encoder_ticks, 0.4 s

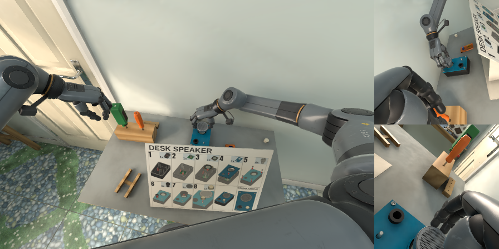R joints 41 57 -68 74 -63 39 108, 550 -175 93, 1 1 -100, 36 93 2, 52, tips 17 9 123, 26 77 125, 6 78 124, -13 42 57. L joints 25 61 -15 118 92 -79 -32, 507 201 315, 0 0 -100, -25 97 0, 5, tips 17 -36 124, 24 -58 125, 6 -58 124, -13 -40 67. Torso joints 768. Base. Head -11 54. Camera 121 -15 733, 57 -12 -81, -20 -98 0
2518,2702,1276,2889,1326,2497,3279,52,17,9,123,26,77,125,6,78,124,-13,42,57,2332,2746,1873,3392,3096,1148,1689,5,17,-36,124,24,-58,125,6,-58,124,-13,-40,67,768,0,0,2048,1918,2666

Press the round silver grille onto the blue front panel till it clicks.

2517,2700,1275,2887,1325,2495,3278,37,18,18,123,26,74,125,6,73,123,-13,41,58,2332,2746,1873,3392,3096,1148,1689,5,17,-36,124,24,-58,125,6,-58,125,-14,-40,67,769,0,0,2048,1919,2665
